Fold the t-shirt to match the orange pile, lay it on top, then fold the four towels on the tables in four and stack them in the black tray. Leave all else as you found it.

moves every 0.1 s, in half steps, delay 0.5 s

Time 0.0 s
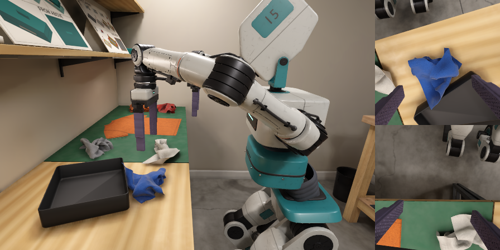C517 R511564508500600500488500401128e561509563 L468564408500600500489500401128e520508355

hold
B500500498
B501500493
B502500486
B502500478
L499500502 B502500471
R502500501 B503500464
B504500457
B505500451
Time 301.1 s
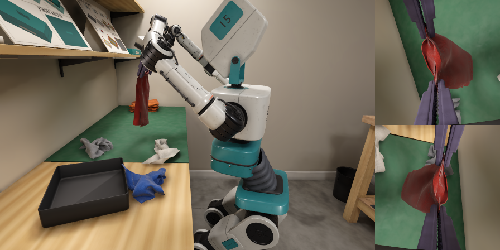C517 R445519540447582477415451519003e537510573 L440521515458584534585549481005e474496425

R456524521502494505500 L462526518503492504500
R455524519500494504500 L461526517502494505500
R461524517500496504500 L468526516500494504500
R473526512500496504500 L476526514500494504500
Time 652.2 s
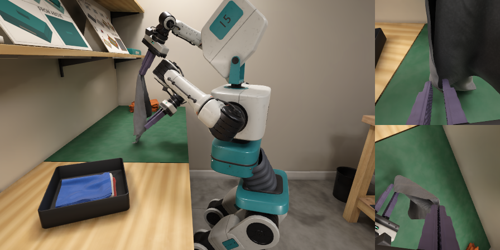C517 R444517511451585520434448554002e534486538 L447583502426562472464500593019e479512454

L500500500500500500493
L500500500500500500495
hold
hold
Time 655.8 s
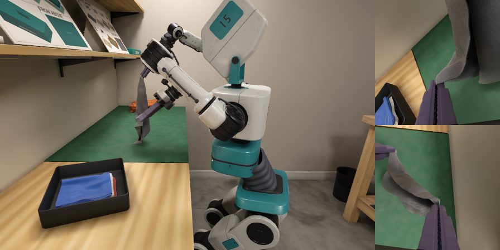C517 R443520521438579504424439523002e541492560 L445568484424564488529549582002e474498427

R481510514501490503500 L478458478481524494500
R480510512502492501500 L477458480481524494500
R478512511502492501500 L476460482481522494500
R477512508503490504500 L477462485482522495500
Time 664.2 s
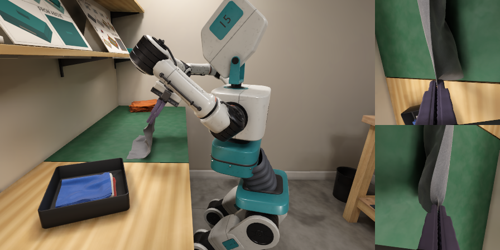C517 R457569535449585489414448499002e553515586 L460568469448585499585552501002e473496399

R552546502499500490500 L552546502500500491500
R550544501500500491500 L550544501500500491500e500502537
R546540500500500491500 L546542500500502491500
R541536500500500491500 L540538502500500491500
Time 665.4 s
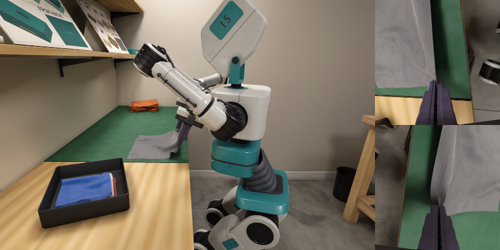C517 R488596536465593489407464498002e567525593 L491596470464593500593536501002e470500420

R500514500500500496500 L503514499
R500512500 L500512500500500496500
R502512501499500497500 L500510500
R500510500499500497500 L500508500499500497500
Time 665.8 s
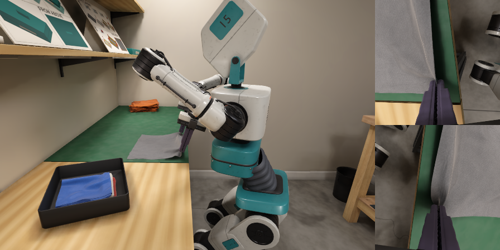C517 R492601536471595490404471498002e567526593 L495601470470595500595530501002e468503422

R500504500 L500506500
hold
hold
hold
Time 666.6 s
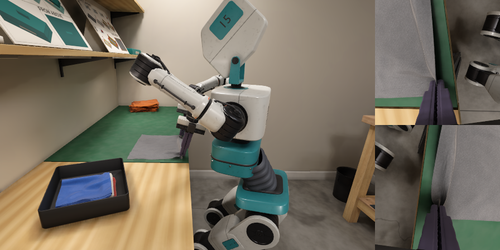C517 R493605536475596489403475499002e564527593 L496606470474597499597526502002e466507422

hold
hold
hold
R502498501 L504498500501502498500
R504494500501500498500 L509494500
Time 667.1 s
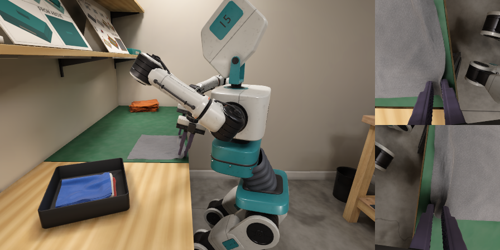C517 R493605536475596489403475499016e564527593 L496606470474597499597526502016e466507422

R504488500 L511492501
R503486499 L509490500503500499500
R503486499 L507488499
R503484499501500498505 L504484500501500498505
R502482501 L502482501501500498500
R497480501499500497510 L497480501504500497510
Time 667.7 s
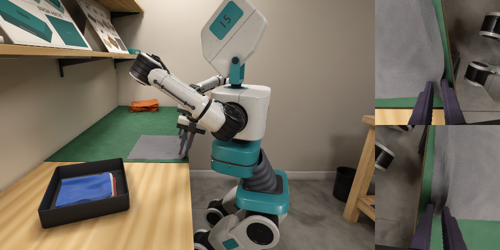C517 R493605536475596489403475499016e564527593 L496605470475597500597525501016e466507422

R491476500498500495500 L489474499506500494500
R483472497496498491505 L479468497505502491505
R473472499496498491500 L464468494505502491500
R468476500496500491504 L456472493507502492504
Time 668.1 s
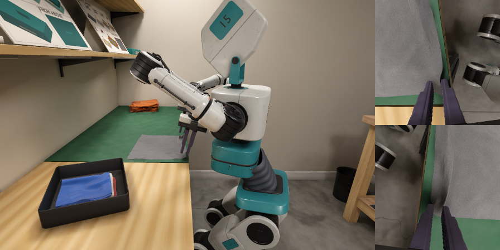C517 R494601536476597490403476498016e565526593 L498602470476597501597524501016e467505420

R464488498496500491500e461484483 L453484494508502491500
R460500498496500491503 L450498495508502491503e493530434
R454506500496500491500 L445508492508502491500e496534438
R450510499496502491503 L443512491506502490503
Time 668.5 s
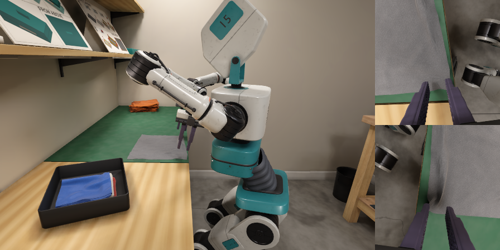C517 R493597536479597489402479498031e563524592 L497598470479598504598521501031e466506411

R451512498497502489500 L445514492506502490500
R455514498498502492503 L448514494508502491503
R463516500498500492500 L457514494507500492500
R472516500498500492500 L468516496506500494500
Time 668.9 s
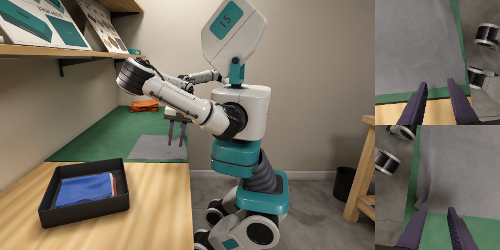C517 R486593535486598486401486499038e554521588 L487593469486599510599514501038e464512395

R477518501 L476518498505500496500
R481518501498502499500 L482520499
R486520501 L486520501503500499500
R490520501498500499500 L490520501
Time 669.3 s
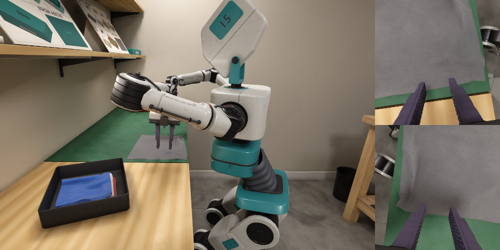C517 R474596535495598483400495500044e543522584 L474596467496599516600505499044e463520383

R494520499 L493518501501500498500
R496516500 L496516500501500498500
R497510501 L498510499
hold
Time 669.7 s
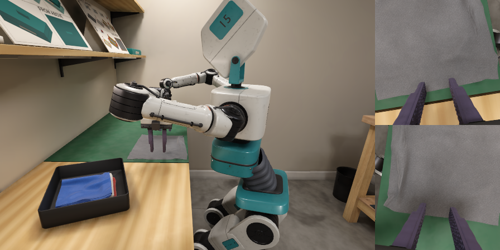C517 R469599535499598481400499500044e536525581 L468600466499598519600501499044e463525379

R500500500501500498500
hold
hold
R499504502 L500504500
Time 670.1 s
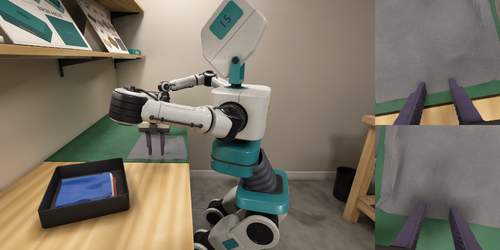C517 R467604535500598480400500500044e534527580 L466604467501598520600500499044e462528379

R499508502499500502500 L500508500
R499510502 L500510500
R498512503 L500510500
R498510503 L500510500
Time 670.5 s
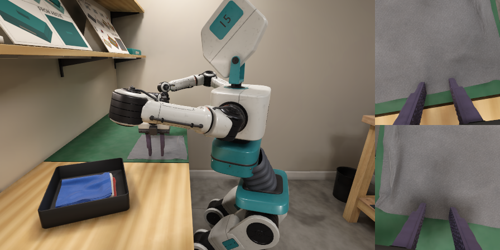C517 R467604535500598481400500500044e534527580 L466604466501598520600500499044e462528378

R497508501 L500508500
L500504500
R500502500
hold
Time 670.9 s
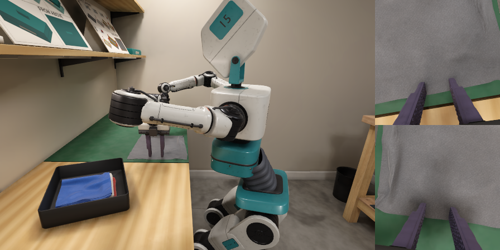C517 R467605535500598480400500500044e534528580 L466606466500598520600500499044e462529379

hold
R500502500 L500502500
R500504500 L500506500
R500506500 L500508500
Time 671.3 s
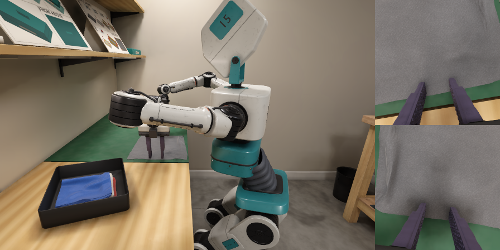C517 R466607536500598480400500500044e534529580 L466607466501598520600500499044e462529379

L499510502
R501506498
R499508497
R499508497498500499492 L500508500500500500492
hold
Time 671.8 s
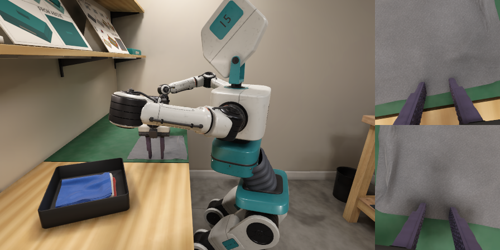C517 R466607536500598480400500500044e534529580 L466607466500598520600500499044e462530379

hold
hold
hold
hold
hold
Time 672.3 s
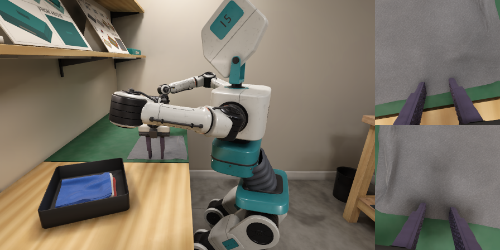C517 R466608536500598480400500500044e533529580 L466608466500598520600500499044e462530379

hold
R500508500500500500500 L499510502500500500503
hold
R500508500500500500496 L500508500500500500495
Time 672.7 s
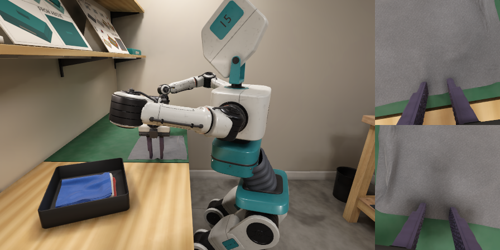C517 R466608536500598480400500500044e533529580 L466608467500598520600500499037e462530379

hold
R498508499
L500510500
L500508500
L500508500500498500492
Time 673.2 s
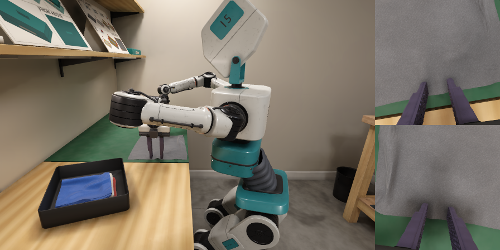C517 R466608536500598480400500500033e533529580 L466608467500598520600500499037e461530379

hold
hold
hold
hold
R500508500500500500493 L497508501500500500495
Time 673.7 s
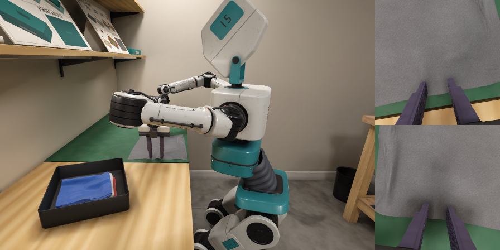C517 R466608536500598480400500500033e533529580 L466608467500598520600500499039e462530379

hold
hold
hold
R498508499498500499494 L498510499500500500493
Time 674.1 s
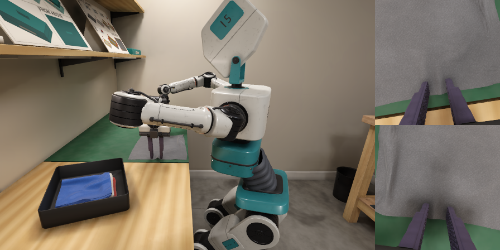C517 R466608536500598480400500500033e533529580 L466608467500598520600500500032e462530379

hold
hold
hold
R500508500500500500495 L498508499498500499494
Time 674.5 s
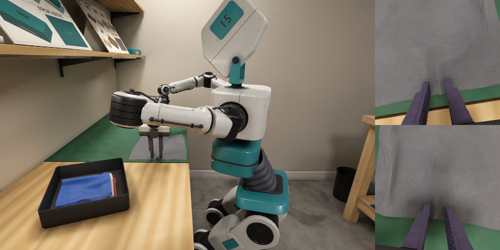C517 R466608536500598481400500500027e534529580 L466608467500598520600500500028e462530379

hold
hold
L498510499
R500508500500500500493 L498510499500500500495
hold
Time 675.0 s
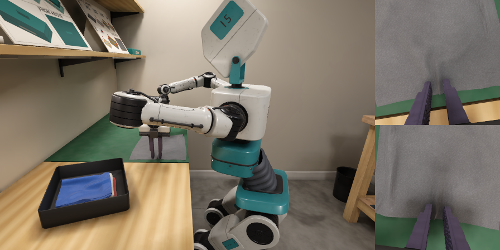C517 R466608536500598480400500501022e533529580 L466608467500598521600500500022e462530379

hold
hold
R497510501500500500494 L498508499500500500493
R497510501500500500494 L498508499500500500493
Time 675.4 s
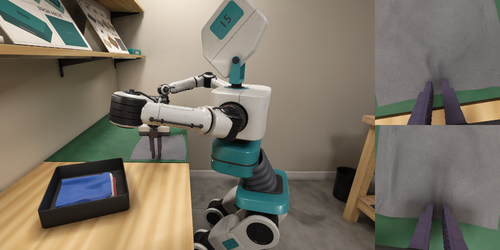C517 R466608536500598480400500501012e534529580 L466608467500598520600500500013e461530379

hold
R497508501 L496510500
hold
hold
R497510501
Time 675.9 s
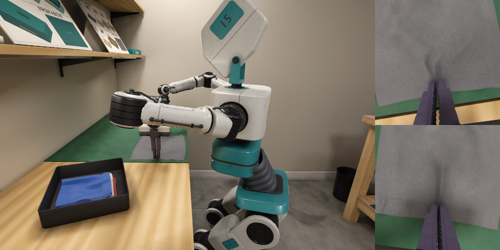C517 R467608536500598480400500501003e534529580 L467607467500598520600500500004e462530379

L497508498
hold
R497508501
L496510500
hold
hold
L496508500
hold
hold
hold
L496510500
hold
hold
L496508500
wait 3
L496510500
hold
L496508500
hold
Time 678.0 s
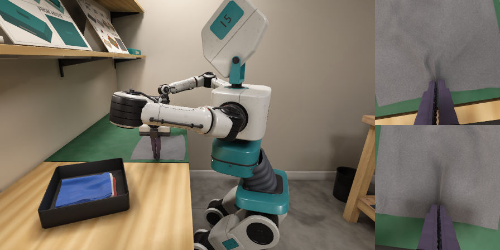C517 R467608536500598480400500501003e534529580 L467608467500598520600500500004e461530379

hold
hold
L496510500
hold
hold
L496508500
R496510500
hold
R497508501
L496510500
hold
hold
L496508500
hold
hold
hold
hold
L496510500
hold
hold
L496508500
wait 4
L496510500
hold
hold
L496508500
hold
hold
R497502501 L497502498
R499496502 L498496499499500502500
R499488502499500502500 L499486502499502502495
R502478501 L501478503501502503500
R502474501501500503500 L502474501500500504500
R502472501501500503500 L503472499
R502468501 L502468501499500502500
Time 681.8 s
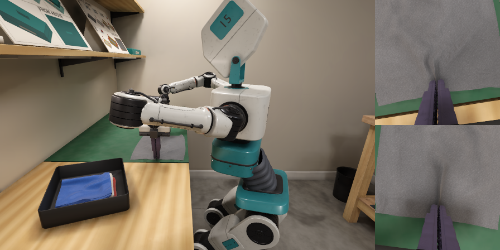C517 R467607536500598480400500501003e534529580 L466607466500598520600500500003e462530379

R502466501499498502500 L501466503499500502500
R500462500500498504500 L499464502498500503500
R501460503500500504500 L499460502500500504500
R495454502501500507500 L496456503501500507500
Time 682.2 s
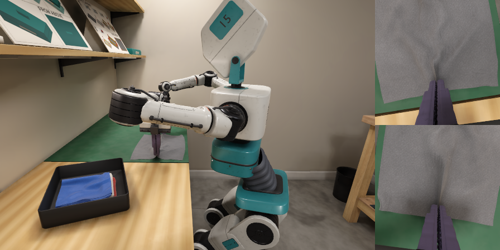C517 R467603536498598480400498501003e535527581 L467603467498598520600502499002e462528379

R488450500500498509500 L492450502500498509500
R482448504500498509500 L485446503499498511500e511466504
R475446504499500511500 L480446503499500511500
R471450502500498512500e500478491 L477450503500500512500
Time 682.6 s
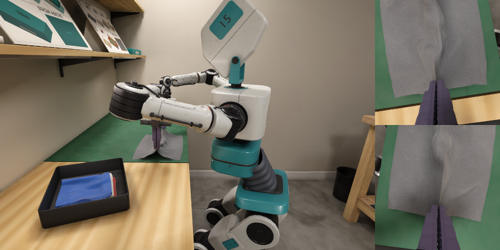C517 R467595536496598480400496500003e537525582 L467595467496598519600505499002e463525379

R469452503500498512500 L475454504501498510500
R469460503500498512500 L472460505500498512500
R466466504500498512500 L470466504500498512500
R464472503500498512500 L469470503499498513500
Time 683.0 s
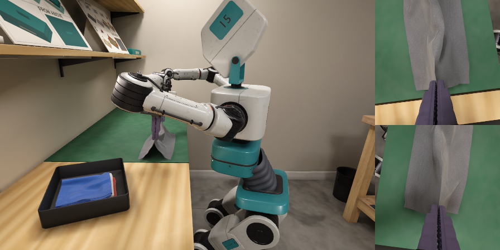C517 R464584537490597480401489499003e540521582 L464583468488597519599512500002e465519380

R461474501500498512500 L465472501499498511500
R458478502499498511500 L462476502500498512500
R458480502499500511500 L462480502500498512500
R461484501500500509500 L462484502499498511500
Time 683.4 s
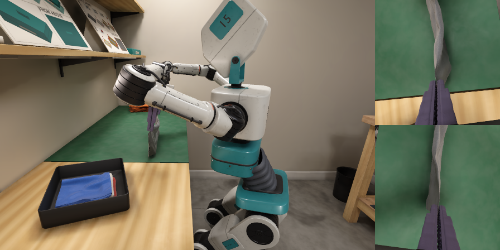C517 R457574537481596479402481498003e539517580 L459574469480596519598520501002e466514381

R462486502500498509500 L465486501500498509500
R465490501500498509500 L469490501501498507500
R471492502501500507500 L474492501501498507500
R483496502 L486496501500500504500
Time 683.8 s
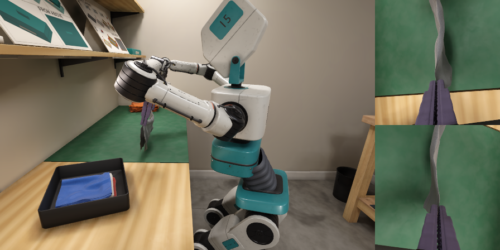C517 R449568538474594479404473497003e536517577 L451568469472594519596528503002e467512381

hold
hold
hold
hold
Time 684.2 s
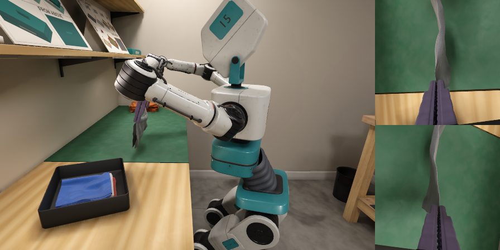C517 R441565538469592478406467496003e533517575 L444565469466592518594533504002e467512382

hold
hold
hold
hold
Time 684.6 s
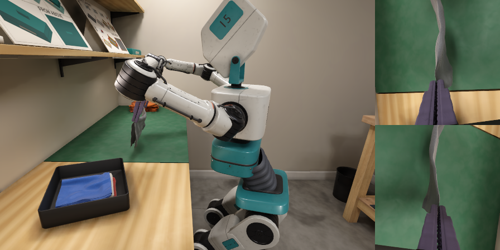C517 R439565538468592479406466496003e532517574 L443565469465592518594535504002e467512383

hold
hold
hold
hold
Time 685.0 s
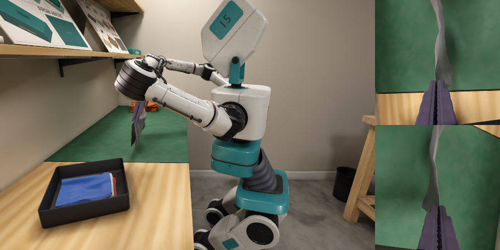C517 R439565538468592479406466496003e532517574 L443565469465592518594535504002e467512383

hold
hold
hold
hold
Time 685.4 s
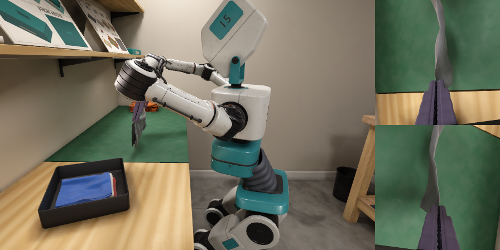C517 R439565538468592479406466496003e532517574 L443565469465592518594535504002e467512383

hold
hold
hold
hold
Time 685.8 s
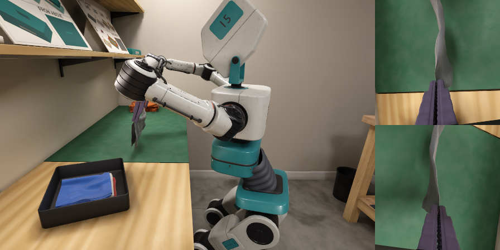C517 R439565538468592479406466496003e532517574 L443565469465592518594535504002e467512383

hold
hold
hold
hold
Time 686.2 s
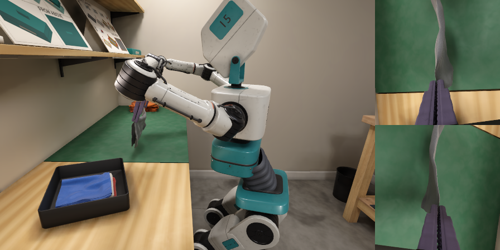C517 R439565538468592479406466496003e532517574 L443565469465592518594535504002e467512383

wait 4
R500506500 L500506500
R500512500501500503500 L500512500497498501500
R502516501 L502518501
R504516500503500502500 L504518500495498502500
R507518499503502502500 L505520498495498502500e501492510
R508520502503502502500e512496507 L507522499495498502500
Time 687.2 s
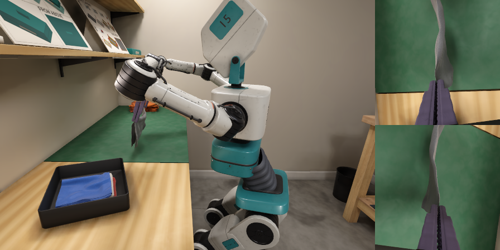C517 R439565538468592479406466496003e532517574 L443565469465592518594535504002e467512383

R510522503 L511522501
R515522502502500501500 L515524502
R524524502 L524524502
R532524504 L533522502
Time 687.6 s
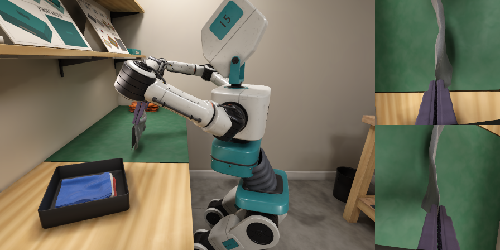C517 R440568538466592480406465495003e533518575 L443568470465592516593535504002e466512384

R539524504 L539524504
R542528503 L544528504498500499500
R542532503 L544532504
R544536504 L542536503
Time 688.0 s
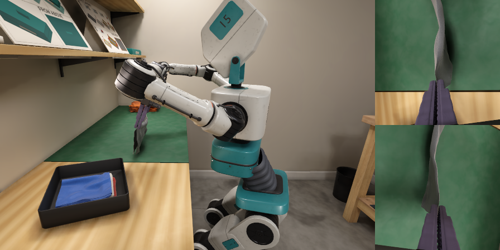C517 R442573539465592482407464496003e536518578 L445573470464592513593536504002e466512386

R544538504 L544540504501500498500
R545540502 L545540502
R545542502499500497500 L545540502
R545540502 L545538502e495496529
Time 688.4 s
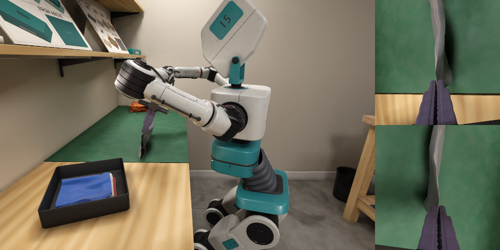C517 R450579539465592482407463496003e542520583 L453579470464592513593536504002e465512388

R543536501 L543536501499500497500
R543532501501500498500 L543532501
R541532500e528508511 L541532500
R538530501e529506509 L538530501
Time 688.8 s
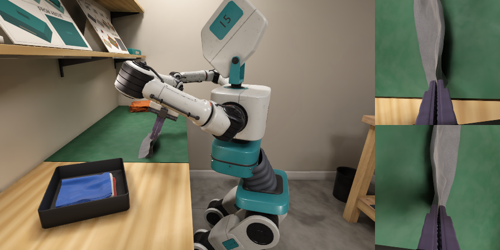C517 R460587540465592482407463496003e550524588 L463587471464593513593536504002e464512392

R534526501 L534526501
R530522500499500497500 L530522500501500498500
R522520501 L525520500
R519516499 L518518501
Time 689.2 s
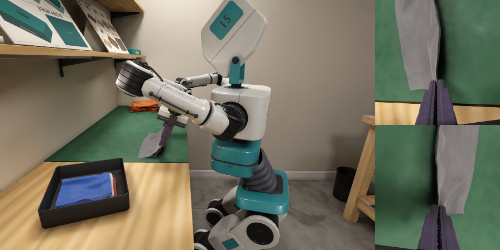C517 R469595540466592482407465496003e556527591 L473595471465593512594535504002e462512399

R516514500 L513514501
R513512501 L513510501
R509510500501500498500 L509508500
R506508501 L507508499499500497500
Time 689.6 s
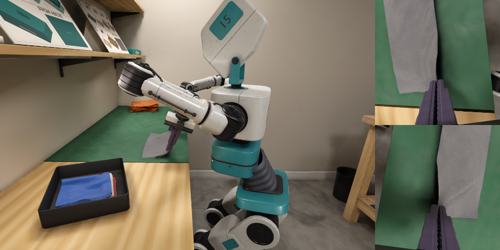C517 R477601540467593482406465496003e562529593 L480601471466593513594534504002e461513405

hold
L500502500500500500500
hold
L500500500
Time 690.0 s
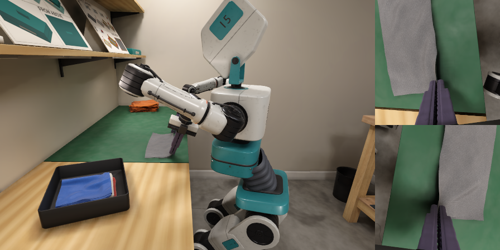C517 R480604540467593482406466496003e564531594 L484604471466593513594534504002e461514409

R500500500500500500513 L500498500500500500514
hold
L500500500
hold
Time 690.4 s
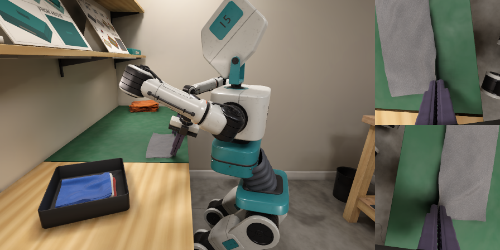C517 R481605541468593482406466496003e565531594 L485605471467594513594533504002e461515410

hold
hold
hold
R504496500 L504496500
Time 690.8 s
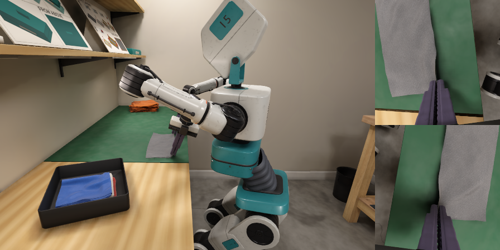C517 R481605541468593482406466496003e565531594 L485605471467593513594533504002e461515410

R507490499501500498500 L507490499
R509486500 L509486500499500497500
R507486499500500496500 L507486499
R504486500 L504486500499500497500
R501486498502502497500 L502486501500500496500
